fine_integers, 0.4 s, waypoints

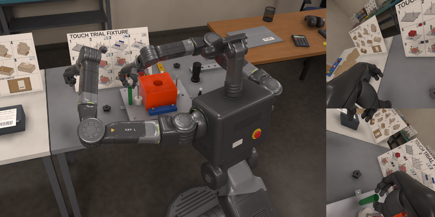R 503 216 140, 2 -3 -100, 87 50 0, 17, tips 15 27 125, 25 59 125, 7 59 126, -10 43 56, -22 41 51. L 523 450 212, 0 0 -100, -89 -45 0, 61, tips 15 -9 125, 24 -85 125, 6 -84 126, -10 -41 66, -22 -40 59. Base. Camera -594 756 1084, 62 -42 -67, -53 -85 4
50298,21574,13955,15514,26929,-299,1717,1464,2698,12456,2488,5899,12532,665,5931,12650,-1049,4311,5608,-2181,4147,5062,52324,45042,21210,26774,-16417,-49,6059,1494,-883,12481,2374,-8468,12508,586,-8415,12566,-1003,-4068,6637,-2171,-3955,5913,0,0,0

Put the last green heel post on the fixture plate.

50484,16911,20806,15910,26693,-341,4120,1459,1854,12463,2386,7381,12538,665,7331,12550,-1037,4093,6378,-2091,3925,5685,52287,45088,21214,26775,-16417,-42,6024,1506,-818,12480,2371,-8473,12505,582,-8361,12566,-1004,-4068,6645,-2172,-3971,5913,11,-10,5
